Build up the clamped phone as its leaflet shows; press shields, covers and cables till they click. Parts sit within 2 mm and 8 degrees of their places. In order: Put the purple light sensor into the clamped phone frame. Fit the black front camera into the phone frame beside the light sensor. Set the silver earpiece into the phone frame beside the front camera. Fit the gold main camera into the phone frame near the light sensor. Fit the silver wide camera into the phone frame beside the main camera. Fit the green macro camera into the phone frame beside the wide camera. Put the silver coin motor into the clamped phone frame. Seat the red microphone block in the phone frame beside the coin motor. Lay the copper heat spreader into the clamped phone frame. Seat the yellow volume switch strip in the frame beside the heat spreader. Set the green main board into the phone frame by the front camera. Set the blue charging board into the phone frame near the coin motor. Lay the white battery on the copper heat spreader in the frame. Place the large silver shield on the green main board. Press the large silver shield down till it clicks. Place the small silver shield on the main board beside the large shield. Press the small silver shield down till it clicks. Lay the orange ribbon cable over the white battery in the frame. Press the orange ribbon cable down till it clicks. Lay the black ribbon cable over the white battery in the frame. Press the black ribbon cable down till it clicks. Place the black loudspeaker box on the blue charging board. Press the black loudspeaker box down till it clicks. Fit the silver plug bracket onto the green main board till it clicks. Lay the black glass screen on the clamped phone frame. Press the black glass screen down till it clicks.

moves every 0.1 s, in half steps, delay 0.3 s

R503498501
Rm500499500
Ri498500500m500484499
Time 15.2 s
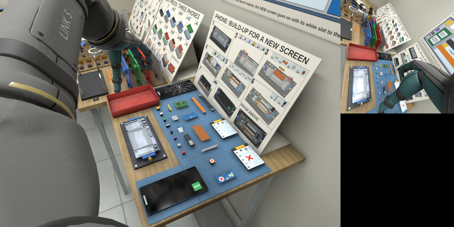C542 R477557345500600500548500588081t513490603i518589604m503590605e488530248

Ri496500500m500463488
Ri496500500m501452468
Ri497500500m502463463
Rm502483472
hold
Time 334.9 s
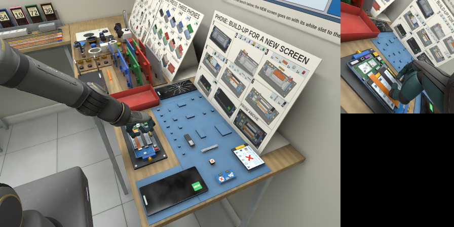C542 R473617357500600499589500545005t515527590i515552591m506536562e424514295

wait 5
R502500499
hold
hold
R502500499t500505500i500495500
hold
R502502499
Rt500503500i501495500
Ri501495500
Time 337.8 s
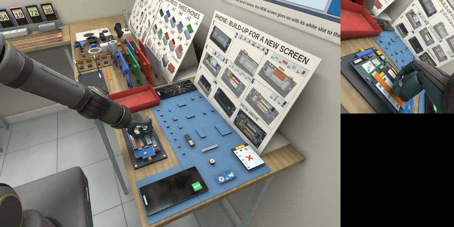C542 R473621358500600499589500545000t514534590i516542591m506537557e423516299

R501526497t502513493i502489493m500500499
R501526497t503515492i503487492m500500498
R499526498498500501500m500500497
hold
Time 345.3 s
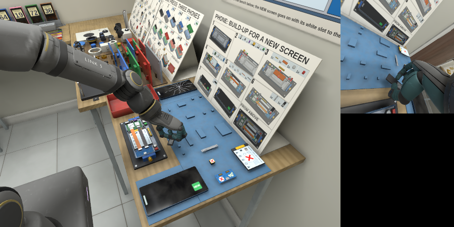C542 R494617350500600500592500460005t515526590i515550592m506537556e425523314

R444500477499574503500
R450500478499570503500
R456500481498560501500
R471500485500542500500
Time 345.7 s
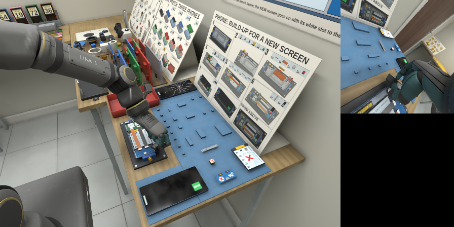C542 R484617347500600500564500423005t515526590i515550592m506537556e424524316

R482500490500526500500
hold
hold
hold
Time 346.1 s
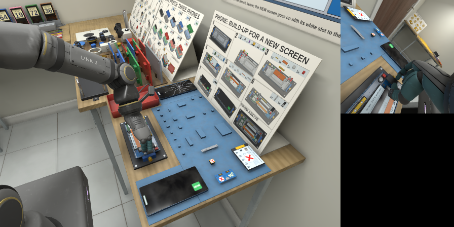C542 R476617344500600500535500406005t515526590i515550592m506537556e423526318

hold
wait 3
R502504499502498499500
R502508499504494495500
R499514498505492492500
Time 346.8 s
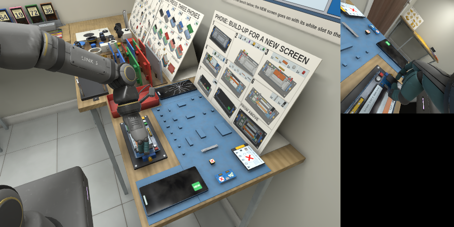C542 R476617343500600500532500405005t515526590i515550592m506537556e423526318

R499516498503492491500
R501514497
R501510497
hold
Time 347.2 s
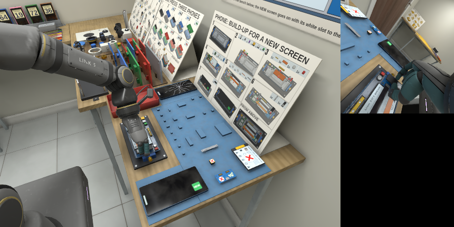C542 R476620343504600502535501406005t515526590i515550592m506537556e422525318

R502502499
hold
hold
hold
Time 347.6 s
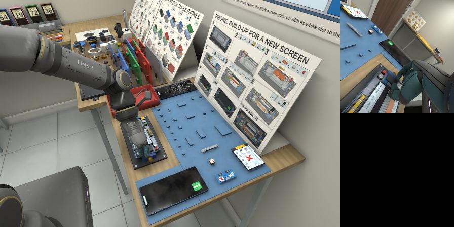C542 R476621343505600502536500407005t515526590i515550592m506537556e422526318

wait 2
Rt500502499i500498499
Rt499500500i500499500
Rt500499500i500501500
Rt500498500i500502500
Rt500497500i500503500
Rt500498500i500504500m500500501
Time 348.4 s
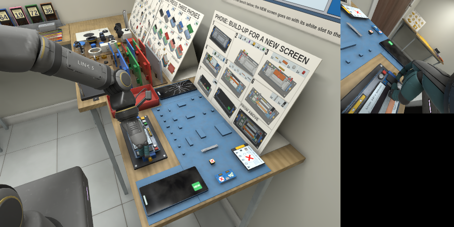C542 R476621343505600502536500407005t515526590i515550592m506537556e422526318

Ri499503500m500500503
Rt500501500m500500505
R502498499
R502496499m500500503
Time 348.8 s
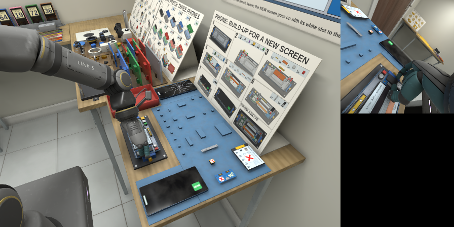C542 R476621343505600502536500407010t515523590i515554592m506537557e422526318

R499488498499500503500
R495480496497500507500
R494476494497500509500m500500501
R493480493497500509500
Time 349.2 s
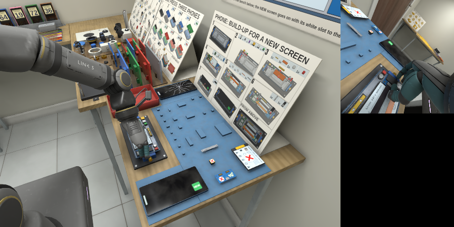C542 R475620343505600502536500407009t515524590i514555592m506536561e422526318

R495488496
hold
R499498498
hold
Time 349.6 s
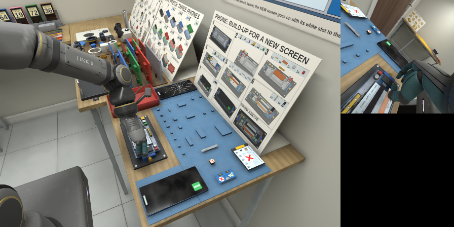C542 R474617342500600500536500407009t515524590i514555592m506536562e422524316

hold
hold
hold
hold
Rt500504500i501495500
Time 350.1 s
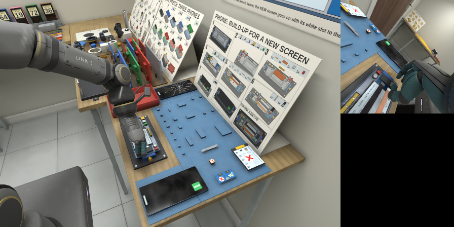C542 R474617342500600500536500407009t515524590i514555592m506536562e422524316

hold
Ri501495500
R502500499t500502500i500495500
Ri500495500
Rt500502500i500495500
Rt500503500i501495499
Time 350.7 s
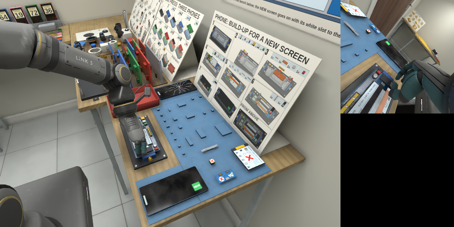C542 R474617342500600500536500407002t515528590i515549592m506536562e422524316

Rt500504500
Rt500504500
Rt500504500
R502500499t500504500i500499500
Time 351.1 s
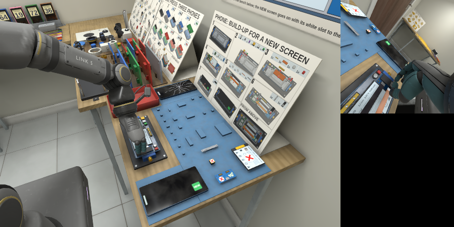C542 R474617342500600500536500407000t515531590i516543591m506536562e422524316

R503502501t500504500
R504506500t500501499
R506508501t500502498i500497498m500500498
R504510500m500500497
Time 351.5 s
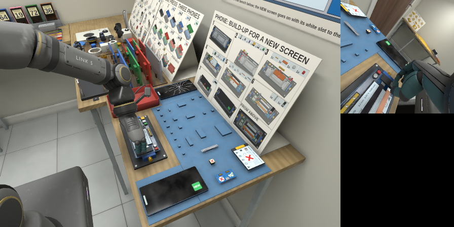C542 R474617343500600500536500407000t515534591i516543592m506536562e422524316

R506510501
R504510500m500500497
R506508501
hold
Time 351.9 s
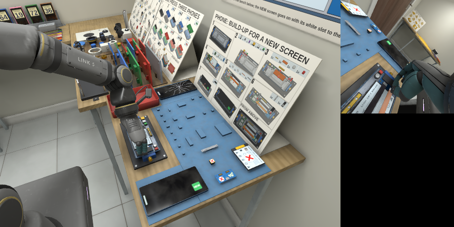C542 R474619343500600500536500407000t514534590i516543591m506536560e423525317

R503502501
R502504499
R502508499
R502512499
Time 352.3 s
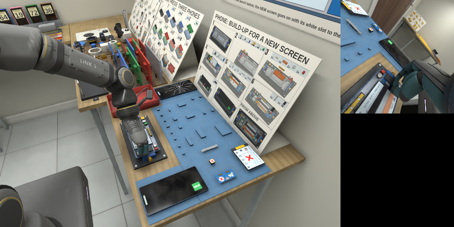C542 R475620343500600500536500407000t514534590i516543591m506537558e423526318

R502516499
R502522499t501507497i501493497
R502524499t502512493i502488493m500500498
R503526501t503515492i503487492
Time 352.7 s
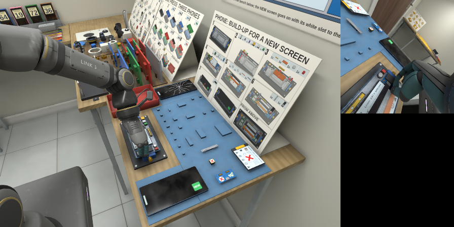C542 R475621343500600500536500407000t514534589i516543590m506536558e423526319

R503524501m500500497
Rt503514493
Rm500500498
Rm500501498
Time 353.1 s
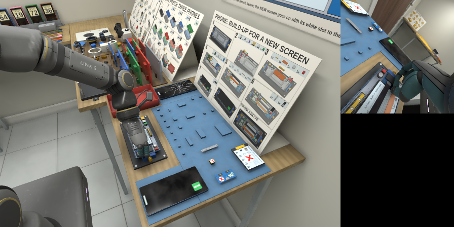C542 R475621343501600500536500407000t514534588i517542589m506537555e423527319

Rt501501502i500500502m499500508
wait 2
R500508500t500493502i498512503m500500502
R500494500i497514504m500500501
R502490499i497515504
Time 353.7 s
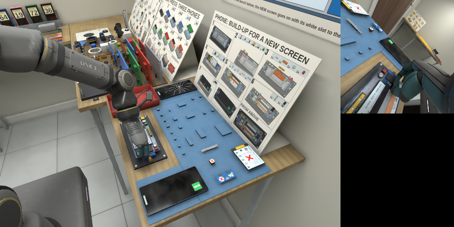C542 R475621343501600500536500407000t514534588i517542589m505536561e423527319

R501488497t500494503i497512504
R500484496t500498501i499503501
R497480495i500497499
R496480493i501494499
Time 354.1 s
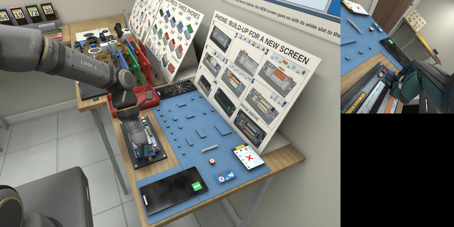C542 R475620343500600500536500407005t514528590i514555592m505536563e423526318

R495486496
R498492497
hold
hold
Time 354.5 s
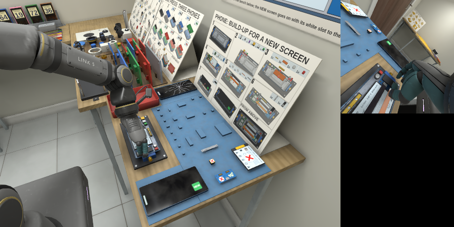C542 R474617342500600500536500407006t514526590i515553592m505536563e423524316

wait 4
R503500501500496500500
R507500500500490500500
R514500500500476500500
R524500501500460500500
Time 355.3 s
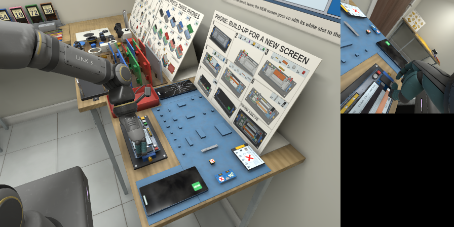C542 R474617342500600500536500407005t514527590i515552592m505536563e423524316

R535500503500444500500
R541500504500432500500
R545500504500428500500
R545500504500426500500
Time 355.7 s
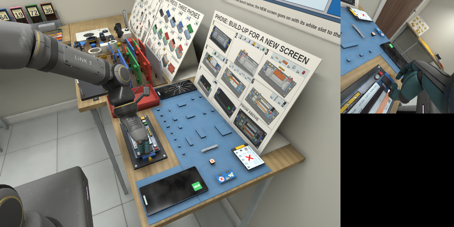C542 R477617343500600500555500416005t514527590i515552592m505536563e423523314

R545500504500426500500
R545500504500424500500
R544500505502426499500
R544500505502426499500
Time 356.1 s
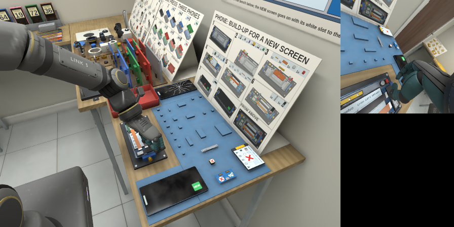C542 R484617344499600499582500443005t514527590i515552592m505536563e424520308

R544500505502426499500
R545500504500426500500
R545500504500426500500
R545500504500428500500
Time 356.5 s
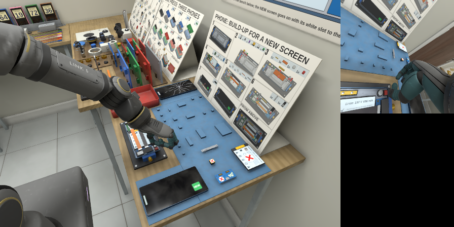C542 R492617345500600499599500486005t514527590i515552592m505536563e426517303

R538500504501438502500
R531500504501450502500
R525500503501458502500
R524500501500462500500
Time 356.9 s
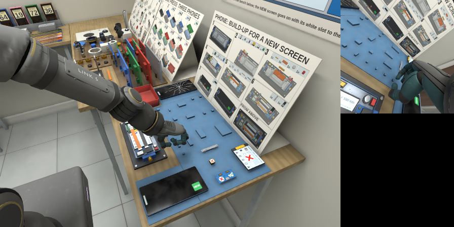C542 R500617345500600499594501534005t514527590i515552592m505536563e431516300

R524500501500464500500
R524500501502464499500
R522500500502464499500
R522500500500464500500
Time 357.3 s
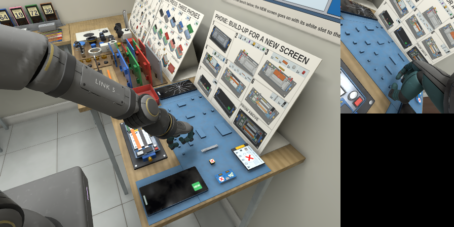C542 R504617346500600499583501556005t514527590i515552592m505536563e440516294

R525500503501456502500e575524432
R532502505501446502500e592544414
R539500505503434501500
R547496506502428499500
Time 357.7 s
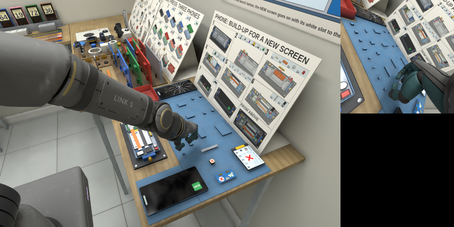C542 R507618346500600498571501570005t514527590i515552592m505536563e451519284

R548494504502426499500
R548496504502426499500
R545500504502426499500
R545502504500426500500
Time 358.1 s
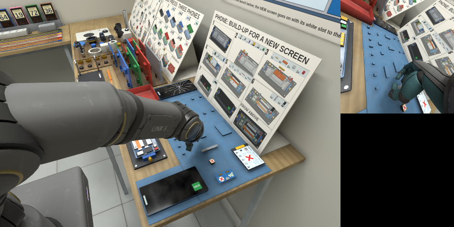C542 R514618347500600499539501592005t514527590i515552592m505536563e469532267

R541508504500430500500
R537518505500436500500
R525526503500452500500
R516526502500468500500
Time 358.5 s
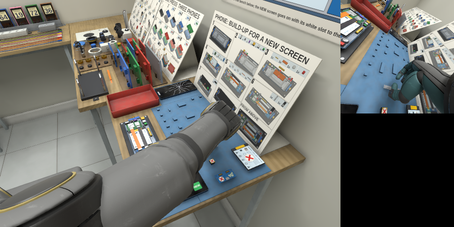C542 R522617348501600500495500600005t514527590i515552592m505536563e481550264

R507520500500484500500
hold
hold
hold
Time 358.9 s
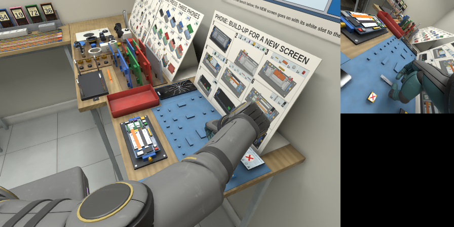C542 R527622349501600500467500594005t514527590i515552592m505536563e485560269

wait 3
R497502499
R494506502
R491514501
R489518502
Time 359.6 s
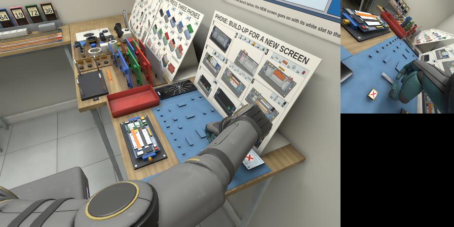C542 R527622349501600500466500594005t514527590i515552592m505536563e485560269

R493518500
R496512500
R499506498
hold
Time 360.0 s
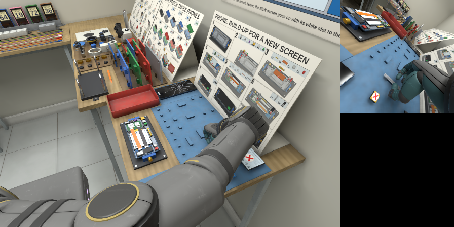C542 R525625349501600500466500594005t514527590i515552592m505536563e486560269

hold
R500500500
hold
hold
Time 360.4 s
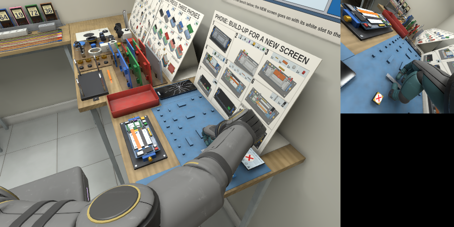C542 R525626349501600500466500594005t514527590i515552592m505536563e486561269

hold
Ri500497500
Rt500502500i500494500
hold
Rt500503500i501494499
Rt500503500i501494499
Rt500503500
Rt500501499i500499499m500500499
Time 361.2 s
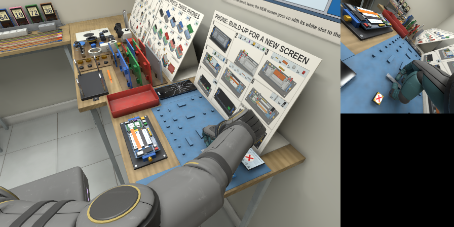C542 R525626349501600500466500594001t514528591i515547592m505536563e486561269

Ri500499498m500500498
Rt501501498m500500497
Rt501503499i501497499
R502498499m500500498
R502492499m500500498
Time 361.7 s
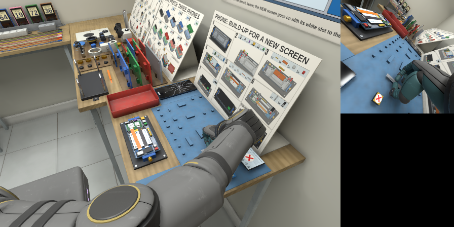C542 R525626349501600500466500594000t515529590i516545591m505536560e486561269

R499484498i500497499
R497466499
R491452501m500501499
R472454509
R449468517
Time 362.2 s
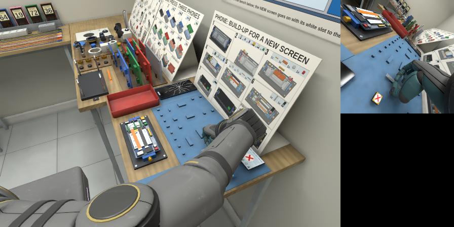C542 R525624349501600500466500594000t515530590i516544592m505536558e485559268

R418486527
R398494533498502501500
R382498538
R376498540500504500500e478454500
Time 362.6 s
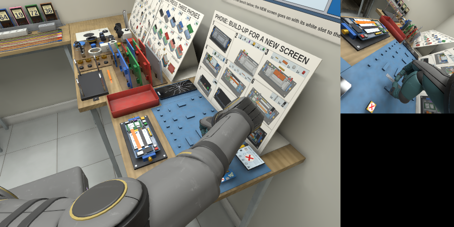C542 R519618351501600500467500594000t515530590i516544592m505537557e483553267

R373500539
R373500539
R373500539501502502500
R377498539
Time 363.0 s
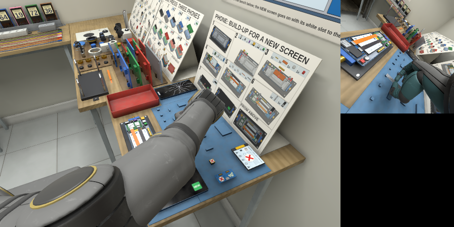C542 R499617358501600499468501595000t515530590i516544592m505537557e479545267

R390498536501502502500
R407498529
R437500520500502500500
R463500512
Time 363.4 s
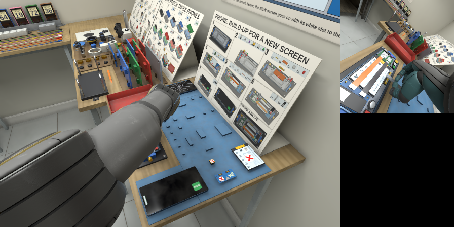C542 R477617365501600500469501595000t515530590i516544592m505537557e474536272

hold
hold
hold
hold
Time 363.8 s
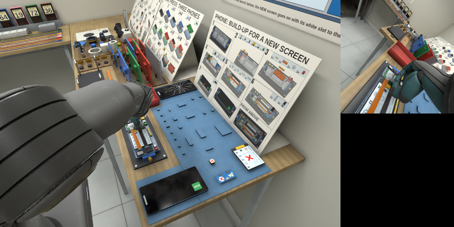C542 R466617369501600500470501596000t515530590i516544592m505537557e470532277

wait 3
R500504500
R500508500502498499500
R500514500501498497500
R500514500502496496500
R500512500501498497500
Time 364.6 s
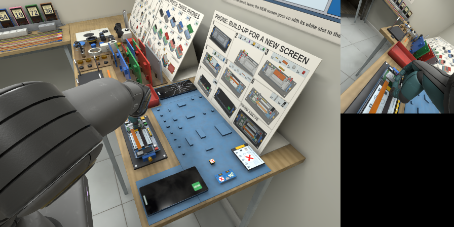C542 R466618369501600500470501595000t515530590i516544592m505537557e471532277

R500508500
hold
hold
hold
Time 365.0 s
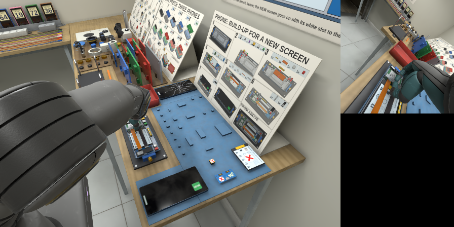C542 R466620369503600500469500595000t515530590i516544592m505537557e471533278

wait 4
R501504497
R501508497
R502514499
R500520500
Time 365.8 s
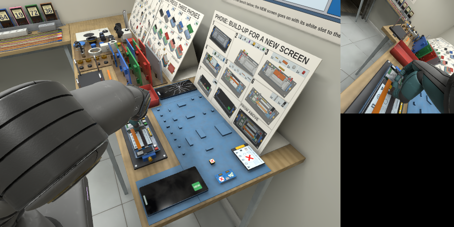C542 R466621369503600500469500595000t515530590i516544592m505537557e471533278

R502520499
hold
R501510497
R501504497
